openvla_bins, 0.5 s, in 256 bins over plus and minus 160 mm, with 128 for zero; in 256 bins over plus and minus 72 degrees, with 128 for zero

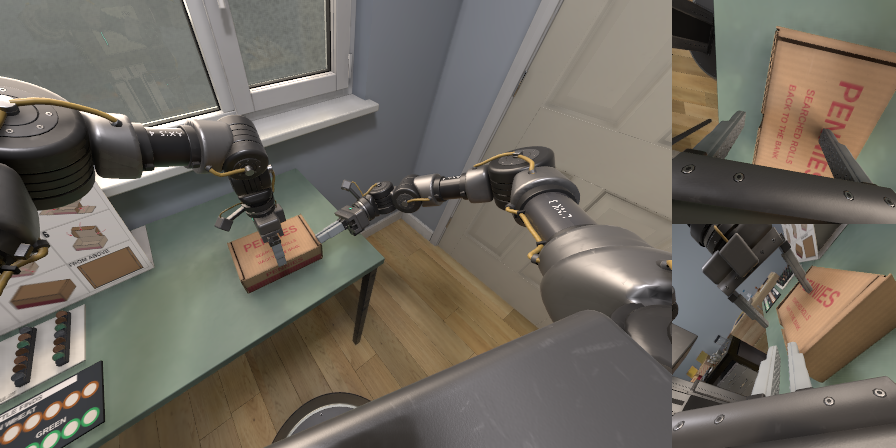R -38 35 643, -83 52 -19, -32 -17 93, 12. L -156 62 616, 9 77 63, -49 -52 70, 92. Base. Camera 1386, 0 -67 -74

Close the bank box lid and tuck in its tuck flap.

159 94 115 128 128 128 95 91 119 81 143 137 129 170 128 128 128
